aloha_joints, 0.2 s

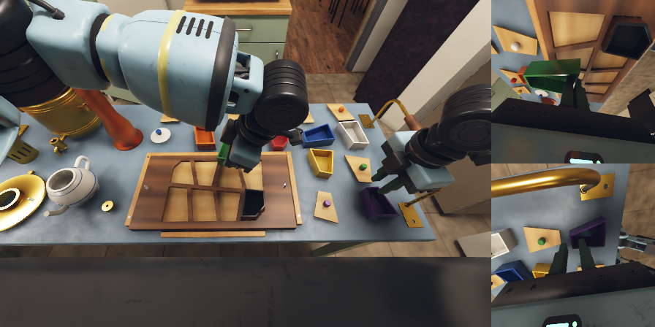R joints -3 138 12 129 105 -42 137, 399 -315 803, 0 1 -100, -100 -10 0, 22. L joints 134 5 -105 100 95 -99 -7, 440 36 839, 9 41 -91, -98 18 -1, 3. Torso joints 314. Base. Head 0 58. Camera 211 0 1200, 52 0 -85, 0 -100 0
[2.347, 0.082, -1.829, 1.753, 1.663, -1.723, -0.117, 0.02, -0.053, 2.405, 0.207, 2.254, 1.841, -0.733, 2.397, 0.20, 0.314, 0.000, 0.000, 0.000, -0.001, 1.020]

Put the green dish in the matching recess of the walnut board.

[2.333, 0.097, -1.843, 1.821, 1.691, -1.708, 0.015, 0.00, -0.055, 2.399, 0.211, 2.254, 1.838, -0.740, 2.398, 0.20, 0.313, 0.000, 0.000, 0.000, -0.002, 1.020]
